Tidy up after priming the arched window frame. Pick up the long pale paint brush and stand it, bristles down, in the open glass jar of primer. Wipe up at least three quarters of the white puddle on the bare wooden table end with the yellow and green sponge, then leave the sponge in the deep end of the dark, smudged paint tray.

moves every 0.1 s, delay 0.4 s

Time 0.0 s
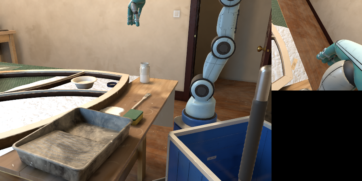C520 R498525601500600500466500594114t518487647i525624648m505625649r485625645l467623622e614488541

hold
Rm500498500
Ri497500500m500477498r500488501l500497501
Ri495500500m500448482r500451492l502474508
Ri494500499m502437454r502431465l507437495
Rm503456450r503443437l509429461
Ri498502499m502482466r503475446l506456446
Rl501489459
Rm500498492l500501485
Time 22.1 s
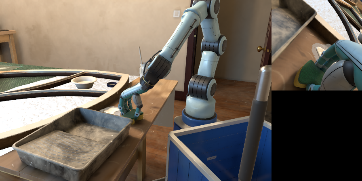C520 R494617477501600500409501542027t520534647i524578649m504579648r485579645l467579630e585502537

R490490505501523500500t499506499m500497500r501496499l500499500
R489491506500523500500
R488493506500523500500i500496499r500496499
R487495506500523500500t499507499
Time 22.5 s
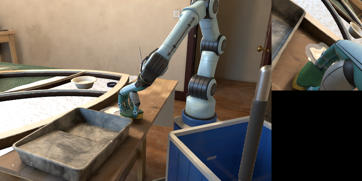C520 R492613478501600500420500560036t519525649i524579650m504580649r484576646l467575630e582502535

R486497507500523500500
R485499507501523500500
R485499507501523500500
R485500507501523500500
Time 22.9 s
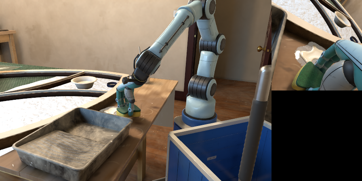C520 R489610480500600500440501580038t519523649i524579650m504579650r485574646l467574630e577503530

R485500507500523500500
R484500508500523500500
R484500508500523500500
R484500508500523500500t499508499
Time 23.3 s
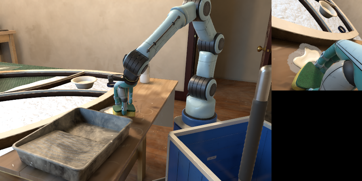C520 R484610482500600500464500593039t519522649i524579650m504579650r485574646l467574630e570505524

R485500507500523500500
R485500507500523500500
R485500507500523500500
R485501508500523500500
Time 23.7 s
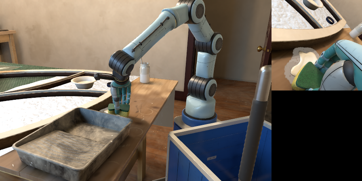C520 R478610485500600500491500600039t519522649i524579650m504579650r485574646l467574630e562507520

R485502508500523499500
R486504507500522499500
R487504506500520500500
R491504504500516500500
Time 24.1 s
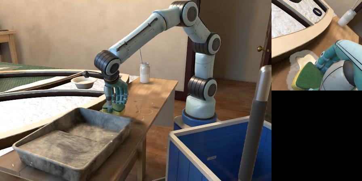C520 R473610488500600499519501598039t519522649i524579650m504579650r485574646l467574630e553510517

R493503504500511500500
R497502502500506500500
hold
hold
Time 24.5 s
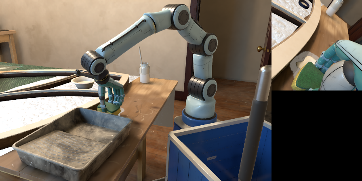C520 R468611490500600500544500590039t519522649i524579650m504579650r485574646l467574630e545513516

R500500500
hold
R500501500
R500506500
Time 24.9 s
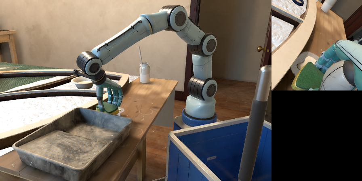C520 R467612491500600500551500586039t519522649i524579650m504579650r485574646l467574630e542515515

R500511500
R500512500
R500510500501500500500
R500506500502500499500
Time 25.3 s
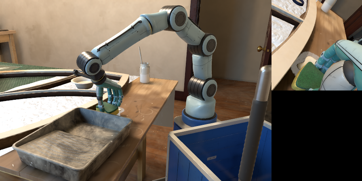C520 R467612491500600500550500586039t519522649i524579650m504579650r485574646l467574630e541515515

R500504500504500498500
R501501501507499496500
R501500502510499494500
R502500503512499493500
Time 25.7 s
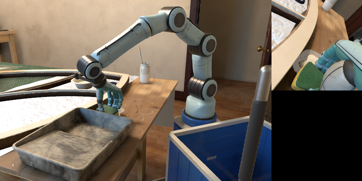C520 R467615491500600500550500586039t519522649i524579650m504579650r485574646l467574630e540516515

R502500503511500494500
R503500505508500496500
R503500508
R503500510502499499500
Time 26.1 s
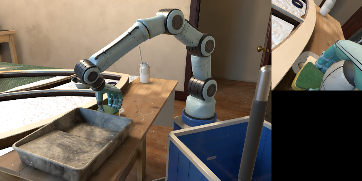C520 R467616492505599509549490586039t519521649i524579650m504579650r485574646l467574630e538518512

R503500511
R503500510500499500500
R503500510500499500500
R502501510
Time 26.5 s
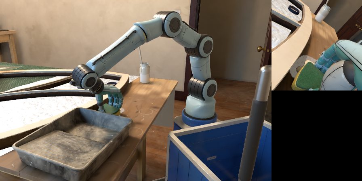C520 R468616494510598517549480585040t519521649i524579650m504579650r485574646l467574630e535521509

R502501510
R503501510
R503500510500499500500
R503500510
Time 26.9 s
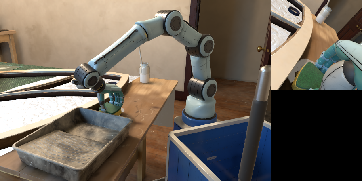C520 R469616497510598517547480586040t519521649i524579650m504579650r485574646l467574630e536520511

R503500510
R504500510
R504500510501499500500
R504500510
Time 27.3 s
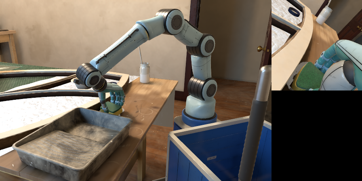C520 R470616501510598517547480586040t519521649i524579650m504579650r485574646l467574630e537518513

R504500510
R505500510
R505500509500499500500
R505501509
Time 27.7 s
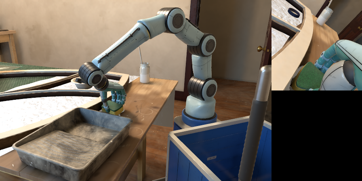C520 R471616504509598517546480587040t519521649i524579650m504579650r485574646l467574630e539517515

R504501509
R504500510
R504500509
R504500509501499500500
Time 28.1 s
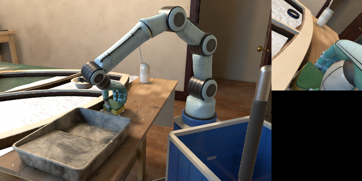C520 R473616508509598517545480587040t519521649i524579650m504579650r485574646l467574630e541516517

R504500508
R504500508
R503500507
R503500506
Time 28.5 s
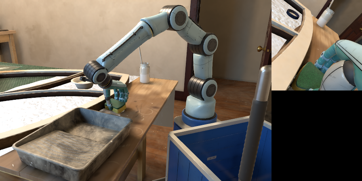C520 R474616511509598517545481587040t519521649i524579650m504579650r485574646l467574630e543515519

R503500506500499500500
R503501507
R503501507
R503501507499500500500
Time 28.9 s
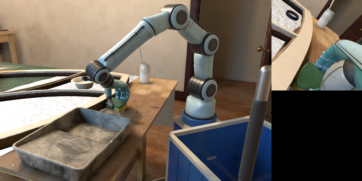C520 R475616513509598518544480587040t519521649i524579650m504579650r485574646l467574630e544514520

R503500507497500501500
R502501509493500503500
R501502509489500506500
R500502509485500508500
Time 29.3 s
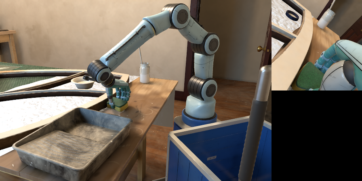C520 R476616515509598518544480588040t519521649i524579650m504579650r485574646l467574630e545513521

R498501506483500509500
R496500502482500509500
R494499497484501508500
R493499491488501505500
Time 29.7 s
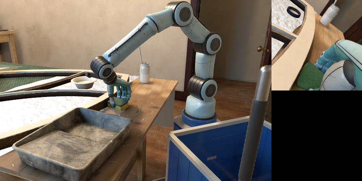C520 R477616518504600508544491589040t519521649i524579650m504579650r485574646l467574630e549511525

R491499485493501503500
R489500481497501501500
R488500478499502501500
R488500477
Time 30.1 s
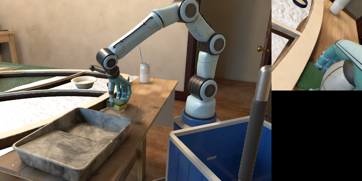C520 R475617517494599488545513589040t519521649i524579650m504579650r485574646l467574630e557507532

R487499477500502501500
R487500477500502500500
R487500477
R488501477499502500500
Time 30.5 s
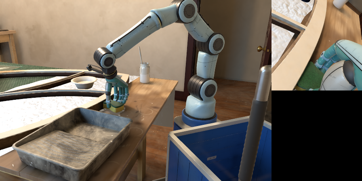C520 R471617511492598485546517587040t519521649i524579650m504579650r485574646l467574630e556507531

R489500478500502500500
R489500479502502499500
R491500480505501497500
R493500482508501495500
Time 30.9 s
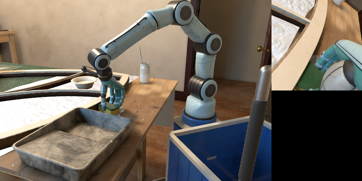C520 R467616503492599485548517586040t519521649i524579650m504579650r485574646l467574630e550509527

R494501484510501494500
R495501486509501495500
R496501488508500496500
hold
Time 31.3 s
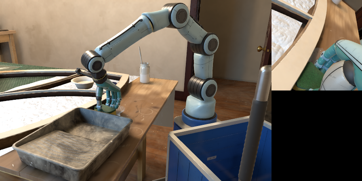C520 R463616496493599488550513586040t519521649i524579650m504579650r485574646l467574630e545512522

hold
hold
hold
hold
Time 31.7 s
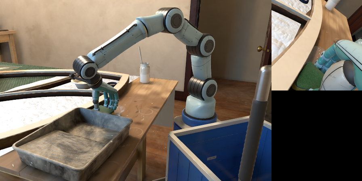C520 R462617492500600499551501586040t519521649i524579650m504579650r485574646l467574630e537517515

hold
hold
R500487500500498500500
R500473499500497500500
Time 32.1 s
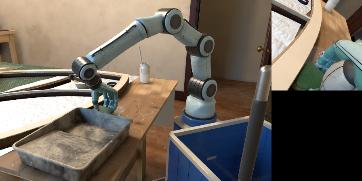C520 R462617491500600500551500586040t519521649i524579650m504579650r485574646l467574630e536518514

R499455497500494500500
R498447493500492500500
R495447480500491500500
R492455466500490500500
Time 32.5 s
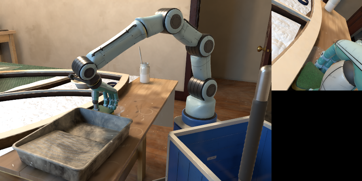C520 R462615491500600500550500587040t519521649i524579650m504579650r485574646l467574630e537518514

R488472451500490499500
R486486442500490499500
R484497438500491500500
R484502437500491500500
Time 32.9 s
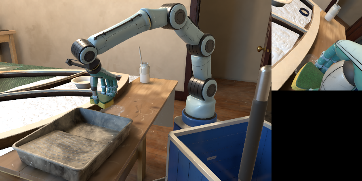C520 R461597487500600500542500591040t519521649i524579650m504579650r485574646l467574630e541513515

R485506441500493501500
R487509447500494500500
R490512458
R492513469499498500500
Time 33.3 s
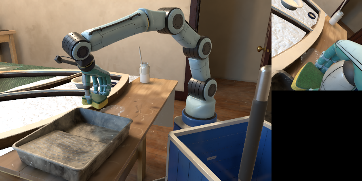C520 R456592468501600500531500595040t519521649i524579650m504579650r485574646l467574630e536517505

R495510483499499501500
R498505492
hold
hold
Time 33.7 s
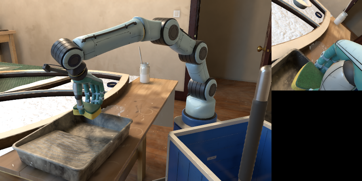C520 R451595451501600501525499597040t519521649i524579650m504579650r485574646l467574630e529527492

hold
R500513500
R500527500
R500540500
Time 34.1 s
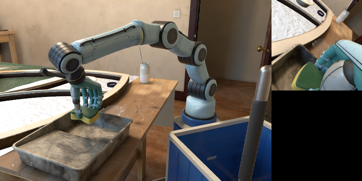C520 R450597448500600500524500597040t519521649i524579650m504579650r485574646l467574630e528530489

R500541500
R500535500
R500527500
R500516500
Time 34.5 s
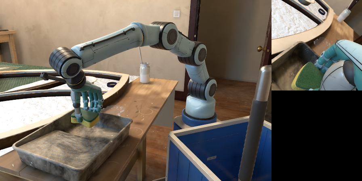C520 R450600448500600500524500597040t519521649i524579650m504579650r485574646l467574630e528531489

hold
hold
hold
R500500499t499507499i501499500m501500500r500500499l500502501
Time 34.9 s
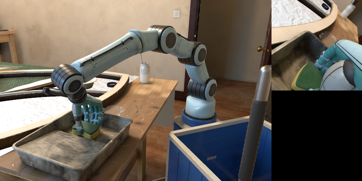C520 R450614448500600500524500597040t519521649i524579650m504579650r485574646l467574630e526534487

R499500498t499501499i501507500m501508500r500510500l500511501
Rt499494499i500515499m500514499r500520500l500518501
R499498498t499493499i500516499m500514499r501516500l498523500
R499488498t499495499i500512499m500513499r501514499l501516499
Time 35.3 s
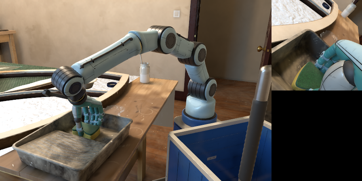C520 R450615448500600500524500597040t519521649i525579650m504579650r485574646l467574630e526535487

R499476498t500496500i500506500
R500462499500499500500t500498500i500501500m500503500r500504499
R500454499500497500500t500501500m500499500
R500448499500493500500t500498500i500502500m500502500r500503500l500503500
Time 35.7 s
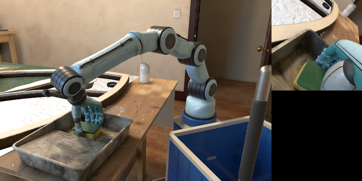C520 R450615447500600500524500597063t518515648i525596649m505594649r485593646l465597631e526535487

R499445498500489500500t500494500i500506500m500506500r500507500l500507499
R499449498500488500500t500490500i500509500m500509500r500510500l500509498
R499456498500489500500t500489500i500510500m500510500r500510500l500509497
R499467498500492500500t500489500i500511500m500510500r500510500l500508497
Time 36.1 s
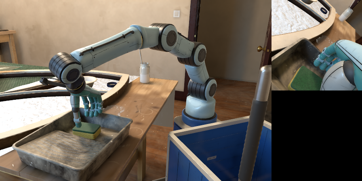C520 R449602446500600500522500598069t518513648i525599649m505599649r485599645l467601630e527532488

R500476498500494500500m500507500r500507500l500506498
R500486499
hold
R500498500500499500500
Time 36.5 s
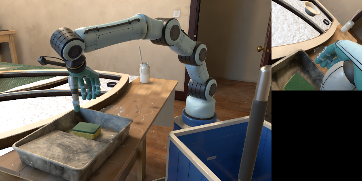C520 R449585446500600500509500600091t518501648i525610649m505610649r485611645l467612628e530527489

hold
hold
hold
hold
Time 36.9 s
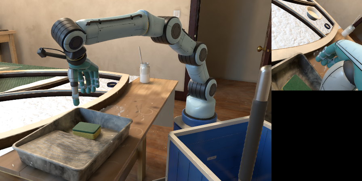C520 R449580446500600500505500600102t517495648i525616649m505615649r485616645l467615627e531525489

hold
hold
hold
hold
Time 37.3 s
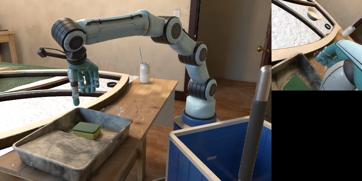C520 R449580445500600500504500600102t517495648i525616649m505615649r485616645l467615627e531525489

hold
hold
hold
hold
